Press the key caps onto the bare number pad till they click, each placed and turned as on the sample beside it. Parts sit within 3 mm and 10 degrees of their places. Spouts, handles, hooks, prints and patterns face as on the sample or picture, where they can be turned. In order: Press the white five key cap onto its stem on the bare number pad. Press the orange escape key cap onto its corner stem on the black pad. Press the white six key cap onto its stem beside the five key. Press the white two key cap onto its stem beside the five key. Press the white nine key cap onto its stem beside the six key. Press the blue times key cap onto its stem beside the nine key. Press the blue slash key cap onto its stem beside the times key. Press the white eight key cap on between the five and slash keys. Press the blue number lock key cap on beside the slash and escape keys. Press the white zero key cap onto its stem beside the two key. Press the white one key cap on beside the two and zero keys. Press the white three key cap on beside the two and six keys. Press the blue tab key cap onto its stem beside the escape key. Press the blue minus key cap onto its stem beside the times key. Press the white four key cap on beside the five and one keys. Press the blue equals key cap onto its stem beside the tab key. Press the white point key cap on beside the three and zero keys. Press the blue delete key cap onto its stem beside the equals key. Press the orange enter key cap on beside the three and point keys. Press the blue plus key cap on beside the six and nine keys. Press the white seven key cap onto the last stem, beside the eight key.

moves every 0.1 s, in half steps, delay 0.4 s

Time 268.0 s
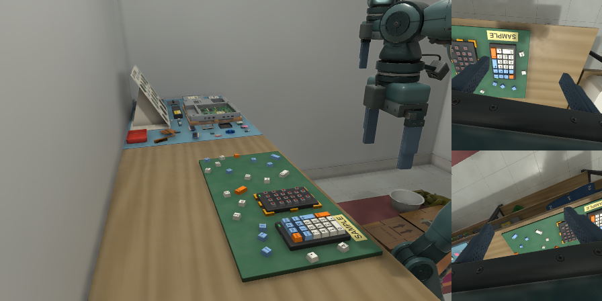C522 R600530477500600500506500400110e632488542 L568554381500600500507500400110e620494327

hold
B503498501
B511493505
B522487510
B534481515
B543476519
B549472522
B553470524
B555469525
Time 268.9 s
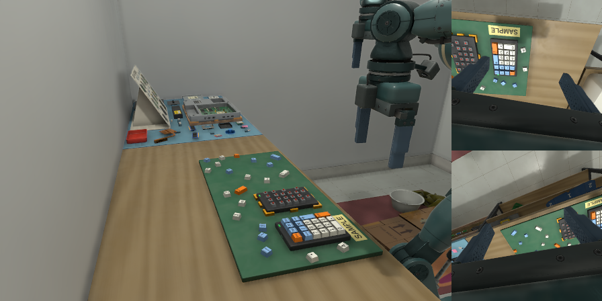C522 R592530478500600500508500400110e626488544 L562554381500600500509500400110e617494329

B554470525
B550472523
B545475520
B537479517
B528484513
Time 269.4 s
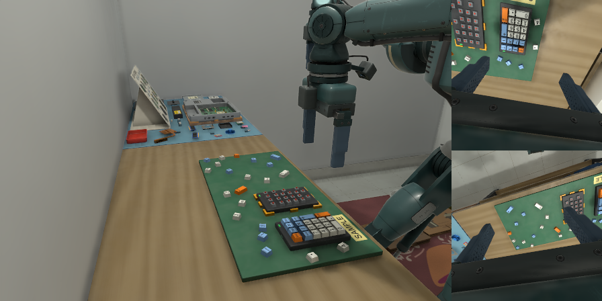C522 R559531483500600500517500401110e589488551 L537554384500600500518500402110e597494336

B517490508
hold
hold
R502498500500500500460 B500500500
R498500502500502500460
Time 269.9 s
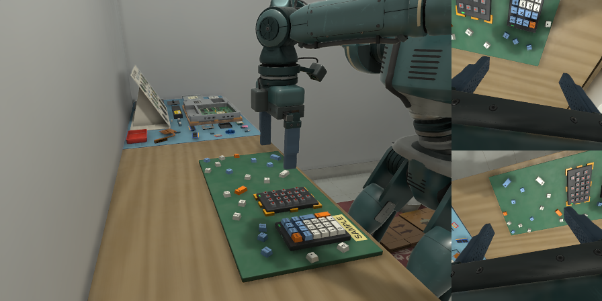C522 R534531484500600500523500403110e556488554 L519555384500600500524499403110e581494340

R490504505500506500460
R488508507500510500460
R484514509500514500460
R475526513500520502460
R467540518502526502460
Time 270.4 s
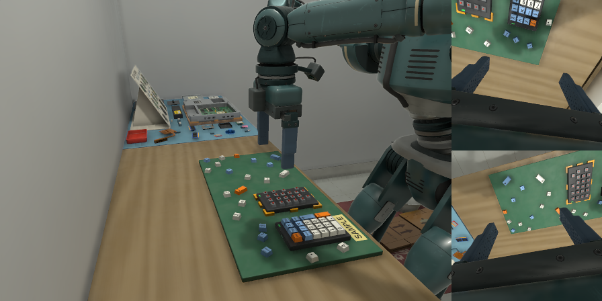C522 R533530484500600500523500403098e554488554 L518554384500600500524500403110e579494340

R461554522502530502463
R453566525500534502500
R447580529500540502500
R442590533500546502500e496526504
R436594536502552502500
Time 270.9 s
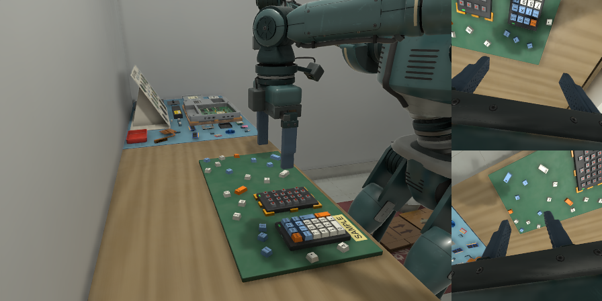C522 R527536487500600501507501400053e554491556 L518554384500600500524500403110e579494340

R432592538502554504500
R434594536500552504500
R438594533500548504500
R445594529500542504500
R451590525500538504500
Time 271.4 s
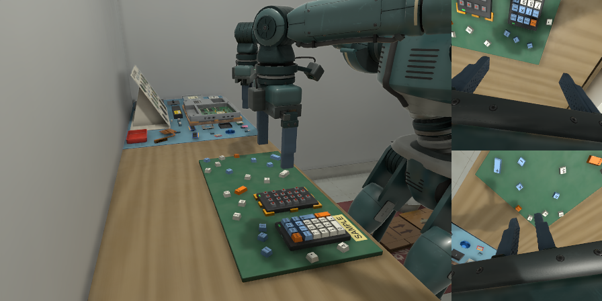C522 R510561496499600503462502407025e552499557 L518554384500600500524500403110e579494340

R457582522500532504500e479524477
R463570518500528504500
R471554514500522504500
R479542511500518502500
R484528507500512502500
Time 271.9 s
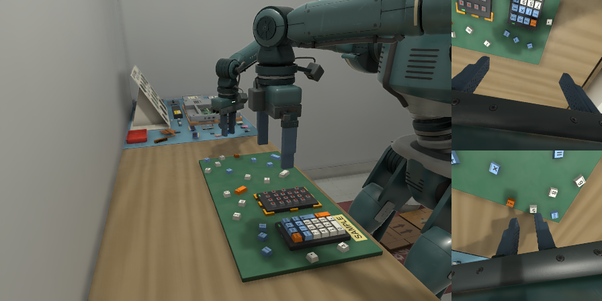C522 R496587505498600504428502430025e548508553 L518554384500600500524500403110e579494340

R490516505500506502500
R496508502
hold
hold
hold
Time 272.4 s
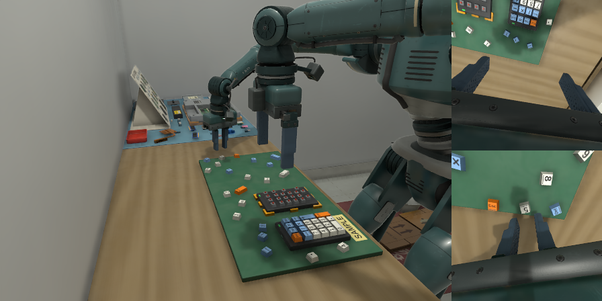C522 R490599508497600505418500443025e544513549 L518554384500600500524500403110e579494340

R504506498498502498500
R506514498
R506524498
R504526498
R502522498
R500516500
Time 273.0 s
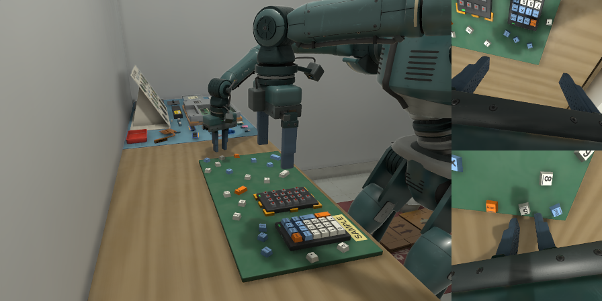C522 R490600508497600504417500444025e544514549 L518554384500600500524500403110e579494340

R500510500
R500506500500500498488
hold
hold
R500500500500500502495
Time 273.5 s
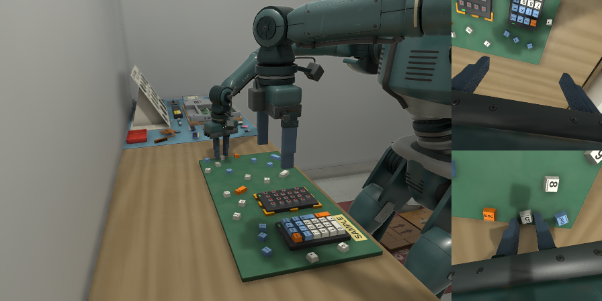C522 R490606508497600504417500444025e543517547 L518554384500600500524500403110e579494340

hold
R500498500
R500496500
R502490498
R504480494500498498500
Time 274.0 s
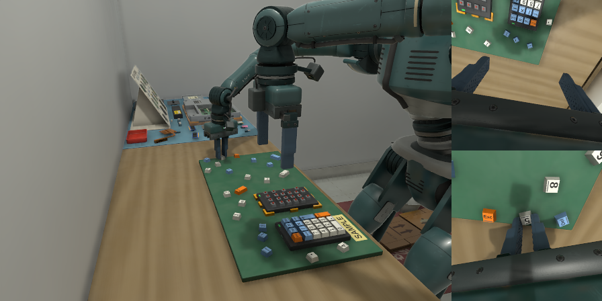C522 R490607508498600504417501444015e543517547 L518554384500600500524500403110e579494340

R511466481500494498500
R520456465500488500500
R531460446500480500500
R540472430500474498500
R551486411500466498500e480488471
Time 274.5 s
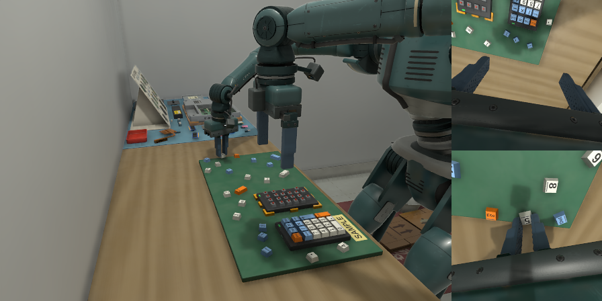C522 R491603507498600504418501443015e543516548 L518554384500600500524500403110e579494340

R559494399500458500500e474488459
R562500392498452500500e471496451
R564502392498446498500e469498440
R562502390498442498500e468498432
R562500390498440500500e470504426
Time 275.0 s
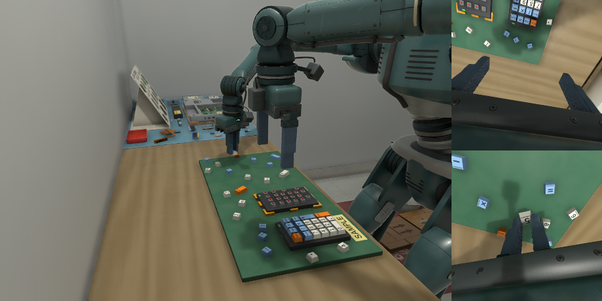C522 R501595488497600504434501425015e541512545 L518554384500600500524500403110e579494340

R562502390498442500500e471510415
R562504390500448500500e475510409
R558506397500456502500e481510409
R553508405498464502500e489510412
R544504422498472500500
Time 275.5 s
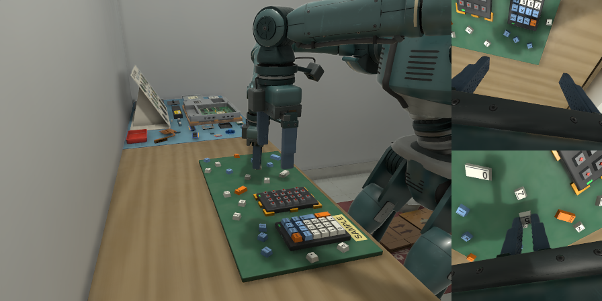C522 R519596458496600501481500402015e533511528 L518554384500600500524500403110e579494340

R535504438500478500500
R524504459500484500500
R515502475498490500500
R505500490
R502500498
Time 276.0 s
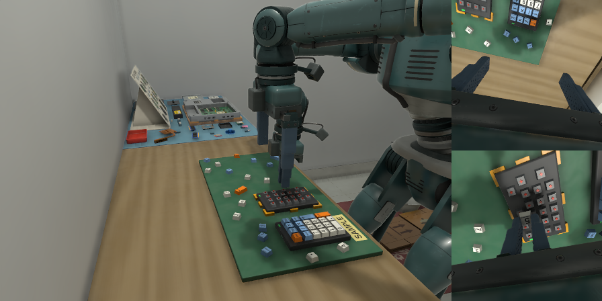C522 R533597433496600499516500401015e529513504 L518554384500600500524500403110e579494340

hold
hold
R500508500
R502514500502500502500
R502516500
R500514498
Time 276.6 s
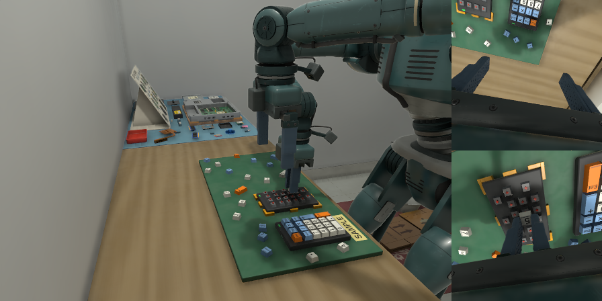C522 R536597428496600498522499403015e529515498 L518554384500600500524500403110e579494340

R500512498
R500508500500500500510
R500502500500500500504
hold
R502496500500500498500
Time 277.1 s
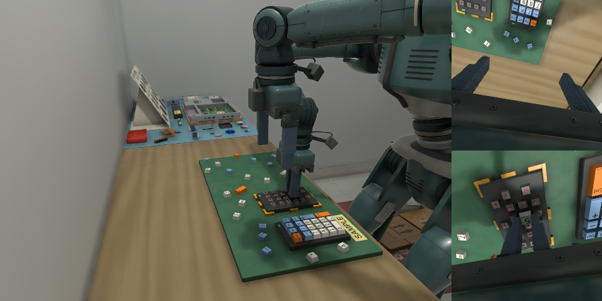C522 R536601428495600499522500403015e530516497 L518554384500600500524500403110e579494340

R504492502500500494500
R506492502502500492500
R506496502502500494500
hold
R502500500500500498500
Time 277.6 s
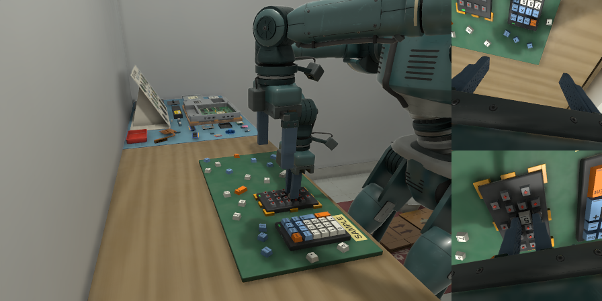C522 R537601428496600499522500403019e530517497 L518554384500600500524500403110e579494340

hold
hold
R500500500500500500488
hold
hold
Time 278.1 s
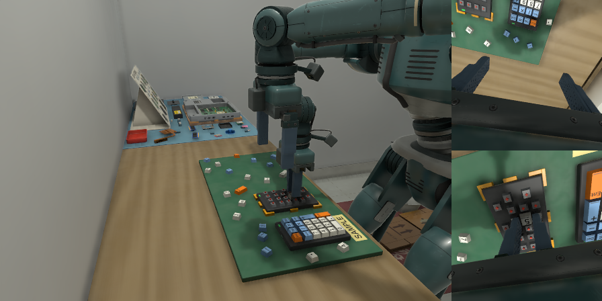C522 R538600428500600500522500403019e530517497 L518554384500600500524500403110e579494340

hold
hold
R500506500
R500510500
R500512500
R500510500
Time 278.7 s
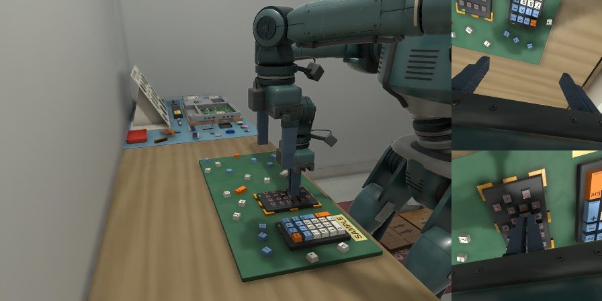C522 R538600428500600500522499403005e530517497 L518554384500600500524500403110e579494340

R498510500
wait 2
R498502504 L502500500500500500460
R496492508500502500520 L508500500500500500460
R491482521 L518500501500500500460
R486476533 L528500502500500500460
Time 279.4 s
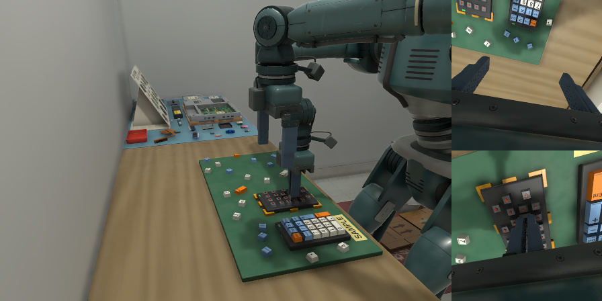C522 R538601428500600500522499403005e530518497 L518554384500600500524500403110e579494340

R479484553 L538500502500500500460
R470494572500500502500 L546500502500500500460
R463500590 L556500503500500500460
R457500602 L566500502500500500460
R452500611500500502500e525486601 L570500502
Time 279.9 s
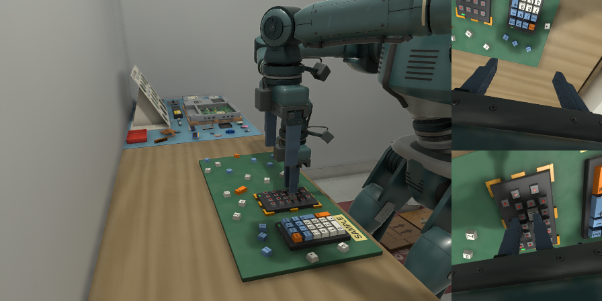C522 R536599431500600500522500402020e529515502 L521554384500600500524500403087e581494338

R452502615e531484598 L568500502e537490476
R452502615500500502500e539488594 L560500503e531490480
R450502615500500504500 L550498503
R450506617 L540502502
R450508613500500502500 L532500502
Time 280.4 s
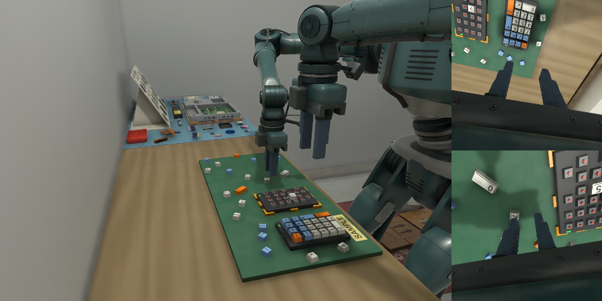C522 R525598457499600499522500402025e533512526 L538554385499600499524500403037e590494331

R454510605500500502500 L522500501
R459512596 L512500501
R466512580500500502500 L504500500
R473510562e519498517
R482506541
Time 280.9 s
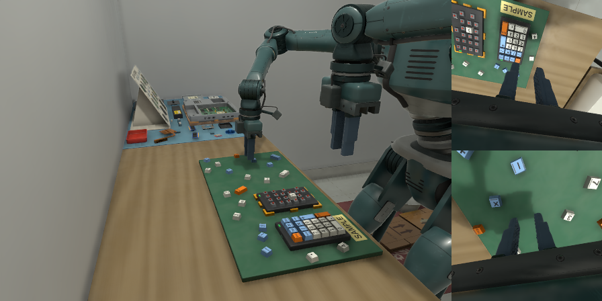C522 R513598486497600499522500402025e544511549 L550554386499600500524500403024e597493327

R487502523
R495502510
hold
hold
hold
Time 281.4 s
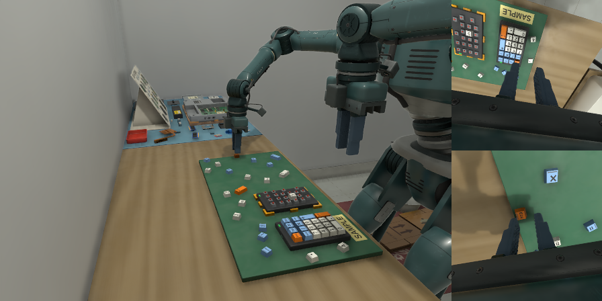C522 R503601508496600499522500402025e551512557 L552554386500600500524500403024e598493326

R500508500
R500516500
R500520500
R502520500
R502516502502500502500
R500508502502500502488
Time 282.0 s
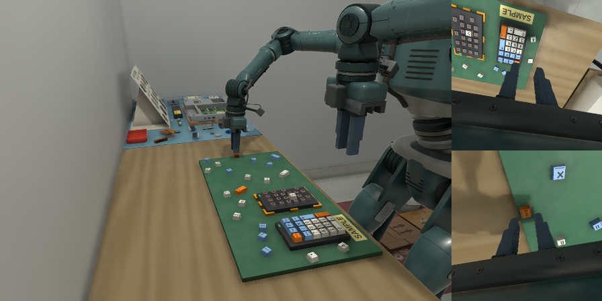C522 R502602510496600499522500402025e551512558 L552554386500600500524500403024e598493326

hold
hold
hold
hold
R500500498500500500495
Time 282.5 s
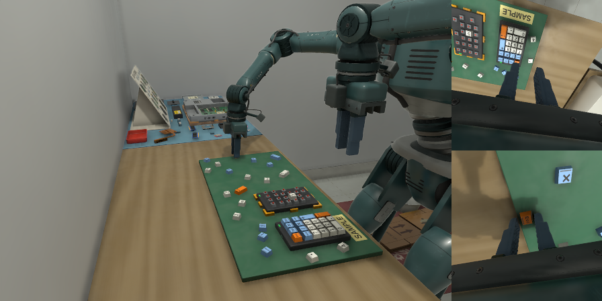C522 R503606510495600500522501402024e550514557 L552554386500600500524500403024e598493326

R500498498
R500490498
R502480494498502500500
R505466480498508498500
R510456463500516498500
R513460441502526498500
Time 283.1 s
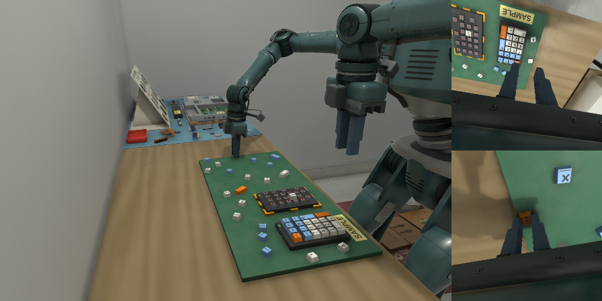C522 R503606510495600500522501402016e550514557 L552554386500600500524500403024e598493326

R518472421500534500500
R523486401500544498500e455492444
R526496388500554498500e446494425
R528500380500562498500
R529502378500570500500
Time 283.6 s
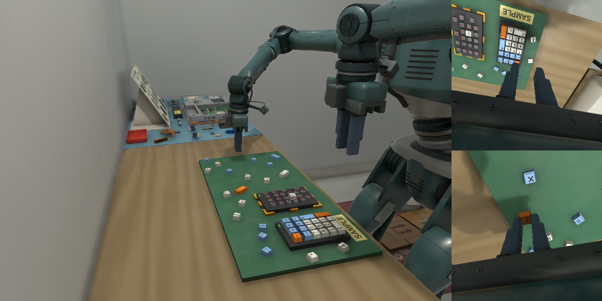C522 R505597500496600500507501400015e549511555 L552554386500600500524500403024e598493327

R527502378500578500500
R527502378500582500500
R527502378500576500500
R527504378500568502500e478508389
R526506386500558502500
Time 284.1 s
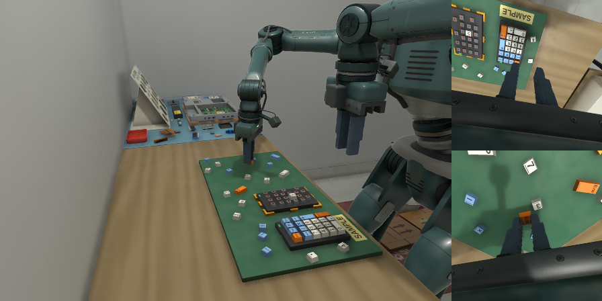C522 R512596468497600503453501412015e536510535 L552554386500600499524500403024e598493327

R522508395500548502500
R519508413498540502500
R516506431498530502500
R509502453500520500500
R505502474500512500500
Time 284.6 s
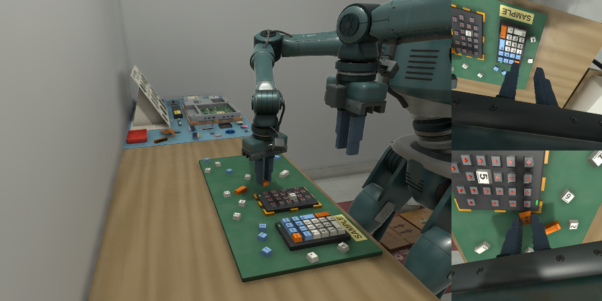C522 R520597436499600505410501457015e529514505 L552554386500600500524500403024e598493327

R501502488
hold
R500500500500500500500
hold
hold
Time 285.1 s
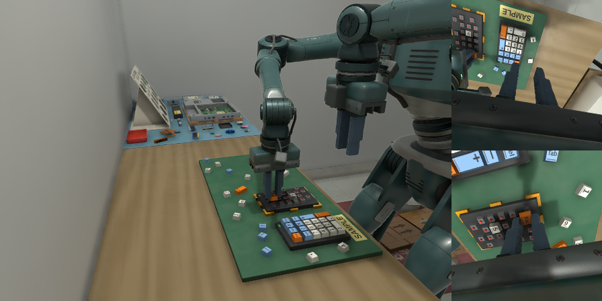C522 R523598422500600505403501477015e531517489 L552554386500600500524500403024e598493327

R500506500
R500512500
R500514500
R498512500
R498510500
R500506500500502500510
R500502500500502500504
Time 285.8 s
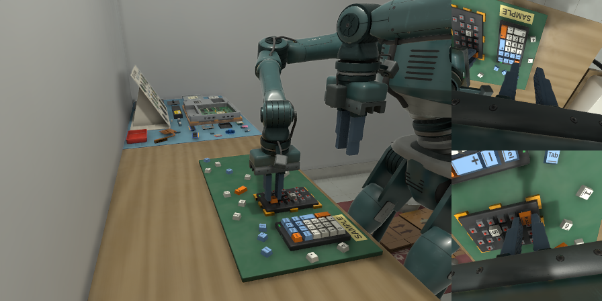C522 R524600422500600505403501478015e531518489 L552554386500600500524500403024e598493326

hold
R502496498498500500500
R502492496496500500500
R500492494494500498500
R500496494492500498500
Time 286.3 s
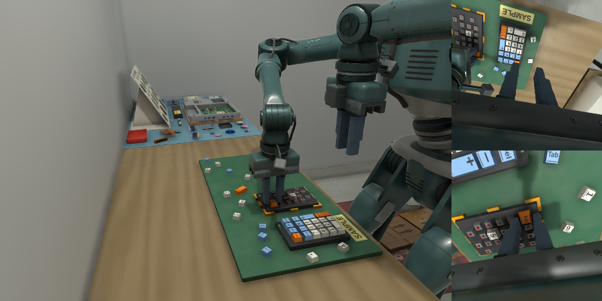C522 R523602422500600505402501478019e531519488 L552554386500600500524500403024e598493326

hold
hold
R500500500500500500487
hold
hold
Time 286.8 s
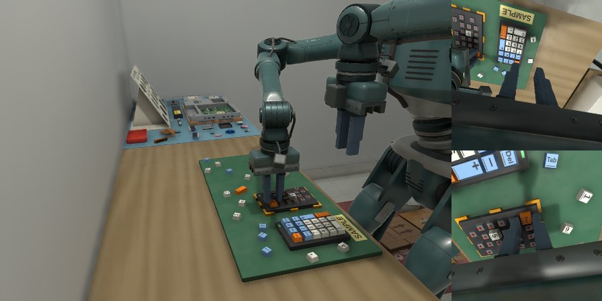C522 R523600421500600500402500478019e531519490 L552554386500600500524500403024e598493326

hold
hold
R500504500
R500508500
R502512500
R500512500
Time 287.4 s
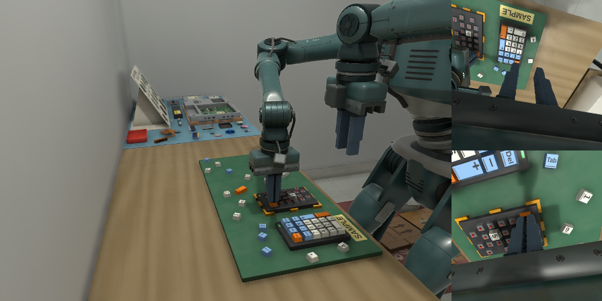C522 R523600421500600500402500478003e531519490 L552554386500600500524500403024e598493326

hold
hold
hold
R500502500
R498494504500500500522
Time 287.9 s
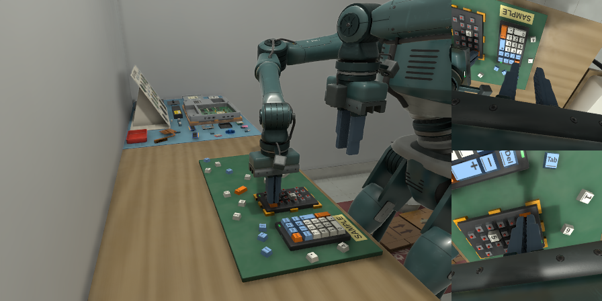C522 R523601421500600500402500479003e531520490 L553554386499600500524500403024e598493327

R489484517500502500500
R478476531500506500500
R465484550500510500500
R455494565502514498500
R444500581502518498500
R435500594502522500500
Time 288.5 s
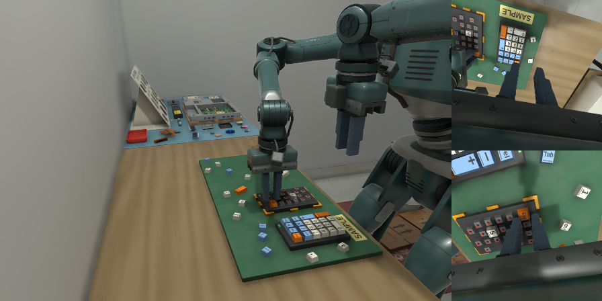C522 R522599423500600500402500480021e530519492 L552554386500600500524500403024e598493326

R429502600504524500500
R427502602504526500500e507490560
R428504604504526500500
R429506602502524502500
R433512596502522502500
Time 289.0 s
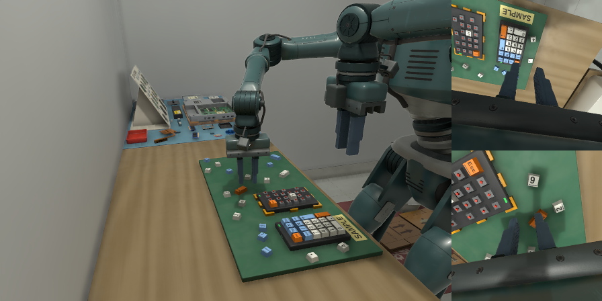C522 R507598444501600502400501496025e529517507 L552554386500600500524500403024e598493326

R439512585502520500500
R450512571504516500500
R461510556502510502500
R474508537502506502500
R483504523502504500500
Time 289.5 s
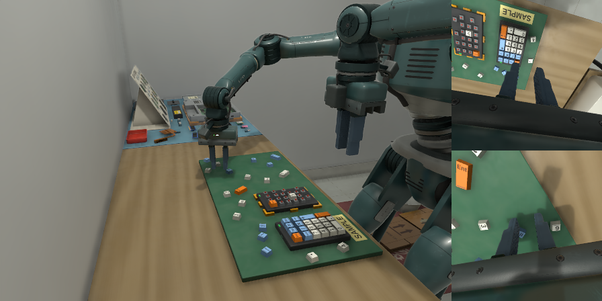C522 R490600469501600504401501517025e532517521 L552554386500600500524500403024e598492326

R492502508500502500500
R498500502
hold
hold
R500508500
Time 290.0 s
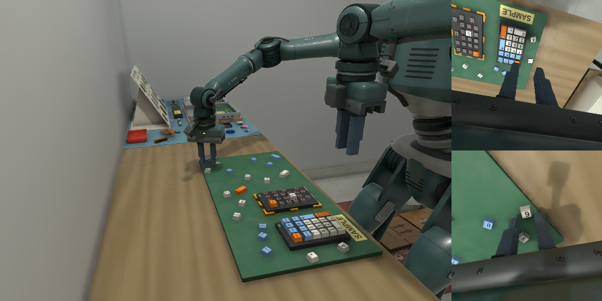C522 R480602483502600506403501526025e532519524 L552554386500600500524500403024e598492326

R502516500500502500500
R502520498
R500520498
R500514500
R500508502500500500487
hold
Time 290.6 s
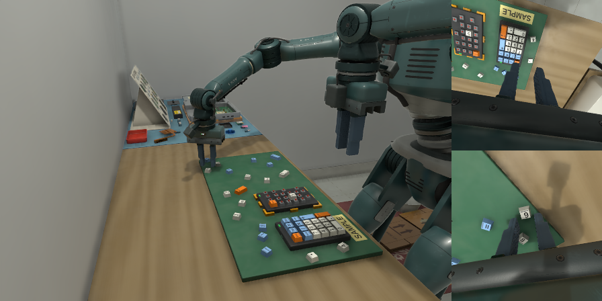C522 R480604483502600505404501527025e532520524 L552554386500600500524500403024e598492326

hold
hold
hold
R500498500500500500495
R500496500
